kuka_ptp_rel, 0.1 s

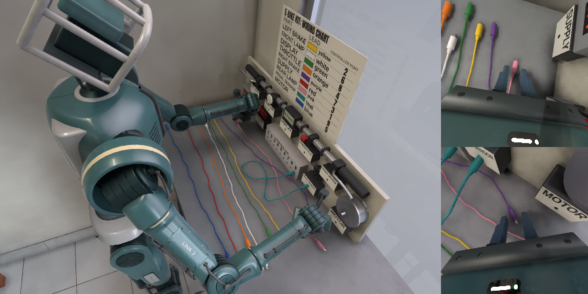R joints 26 31 -22 79 53 -63 -39, 574 -260 35, 45 35 -82, 72 -69 10, 30. L joints 39 0 -5 56 -32 -97 89, 559 333 41, 0 58 -81, 100 -1 -1, 24. Torso joints 507. Base. Camera 87 -647 908, 26 67 -70, 93 -36 0

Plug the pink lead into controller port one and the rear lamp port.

R: PTP_REL {A1 0.29, A2 -0.45, A3 -0.36, A4 -0.67, A5 0.04, A6 0.23, A7 -0.61}
L: PTP_REL {A1 0.03, A2 0.01, A3 0.01, A4 -0.07, A5 0.01, A6 0.03, A7 0.01}
